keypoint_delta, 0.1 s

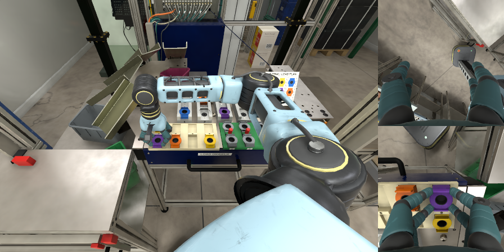R -116 477 359, 0 100 0, -100 0 0, 27, tips 19 -21 130, 19 22 130, -19 22 130, -19 -22 130. L -529 56 -184, 0 100 0, 74 0 67, 112, tips 19 66 131, 19 -66 131, -19 -66 131, -19 66 131. Base. Head -42 48. Camera 504, 0 75 67, 100 0 0

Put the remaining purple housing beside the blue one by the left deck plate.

R500493501485501499515501499t500508497i500487496m500488496r500512496 L500500500500500500500500500 E500500
